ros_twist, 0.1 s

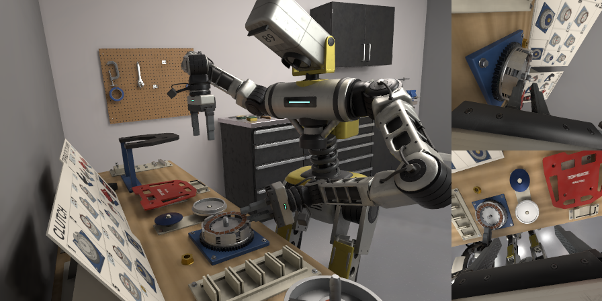R 342 -200 274, 0 0 -100, -25 -97 -1, 110. L 365 -2 67, 78 -58 -23, 19 -13 97, 18. Base. Camera 881 531 416, -64 -74 -22, -75 66 -7

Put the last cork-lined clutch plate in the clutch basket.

right_twist: {linear: {x: 0.000, y: 0.000, z: 0.000}, angular: {x: 0.00, y: 0.00, z: 0.00}}
right_gripper: {position: 0.110}
left_twist: {linear: {x: -0.022, y: 0.015, z: 0.000}, angular: {x: 0.00, y: 0.00, z: 0.00}}
left_gripper: {position: 0.018}
cmd_vel: {linear: {x: 0.000, y: 0.000}, angular: {z: 0.00}}
